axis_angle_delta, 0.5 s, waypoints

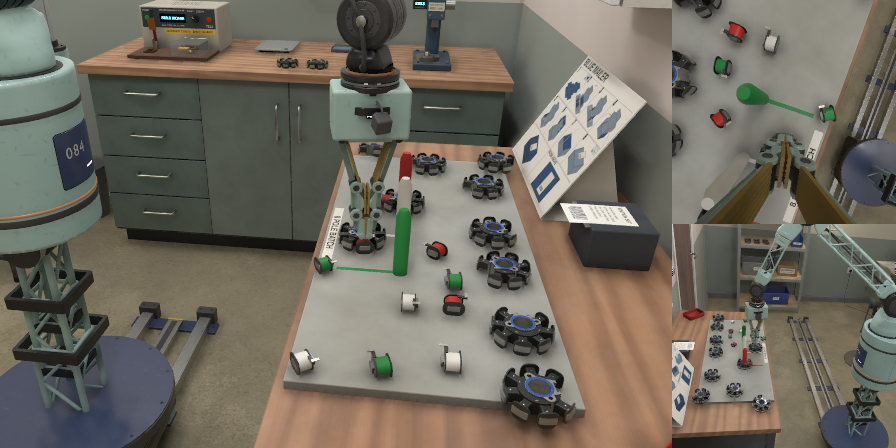R 751 -183 918, 0 -1 -100, -98 -19 0, 0. Base. Camera 805 -1072 1384, -10 88 -46, 99 12 1

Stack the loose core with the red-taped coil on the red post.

position: -0.1 0.3 5.8; rotation: 0.11 -0.02 0.99 2.6; gripper: 5.9
base: 0.0 0.0 0.0
